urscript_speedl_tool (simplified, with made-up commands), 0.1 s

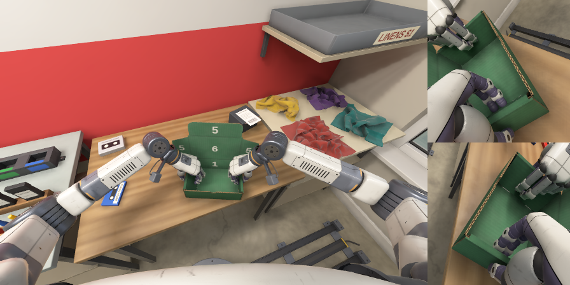R 104 590 303, 13 99 -1, -99 13 6, 4, tips 14 37 123, 21 56 125, 5 56 125, -10 43 56, -22 41 51. L -93 602 314, -7 100 0, -100 -7 3, 30, tips 16 -25 124, 23 -70 125, 6 -71 125, -10 -41 60, -21 -39 57. Base. Camera 1380, 0 76 65, 100 0 0

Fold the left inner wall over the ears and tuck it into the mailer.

right: speedl(in_tool([0.000, 0.000, 0.000, 0.00, 0.00, 0.00]), a=5)
right: rq_move(255)
right: set_thumb([0.000, 0.000, 0.000])
right: set_index([0.000, 0.000, 0.000])
right: set_middle([0.000, 0.000, 0.000])
right: set_ring([0.000, 0.000, 0.000])
right: set_little([0.000, 0.000, 0.000])
left: speedl(in_tool([-0.004, 0.000, 0.013, -0.11, 0.01, 0.00]), a=5)
left: rq_move(219)
left: set_thumb([-0.001, -0.020, -0.004])
left: set_index([0.001, 0.014, -0.004])
left: set_middle([0.000, 0.016, -0.005])
left: set_ring([0.001, 0.003, -0.013])
left: set_little([-0.004, -0.005, -0.009])
set_base([0.000, 0.000, 0.00])
